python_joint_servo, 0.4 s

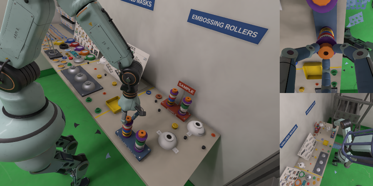R joints 48 22 114 8 39 160, 286 -329 157, 0 -1 -100, -83 56 -1, 30, tips 0 -24 147, 19 12 147, -20 11 147. Torso joints 288. Base. Camera -3 -640 678, 57 51 -65, 73 -67 11
arm.servo_j([0.836, 0.380, 1.998, 0.143, 0.678, 2.788])
arm.gripper.move(0.030)
arm.move_thumb(0.000, -0.024, 0.147)
arm.move_index(0.019, 0.012, 0.147)
arm.move_middle(-0.020, 0.011, 0.147)
torso.move(0.288)
base.move(0.000, 0.000, 0.000)

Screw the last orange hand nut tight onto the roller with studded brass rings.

arm.servo_j([0.834, 0.379, 1.997, 0.136, 0.679, 1.956])
arm.gripper.move(0.045)
arm.move_thumb(0.000, -0.031, 0.147)
arm.move_index(0.026, 0.015, 0.147)
arm.move_middle(-0.026, 0.015, 0.147)
